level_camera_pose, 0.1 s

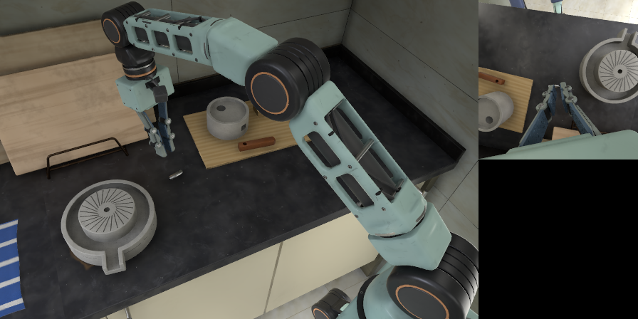R -147 634 608, 16 97 -15, -64 -1 -77, 13. Base. Camera 771, 3 74 67, 100 -4 0
R463659402516597485436499423013 B500500500

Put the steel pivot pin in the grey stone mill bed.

R463662402529595485458499409017
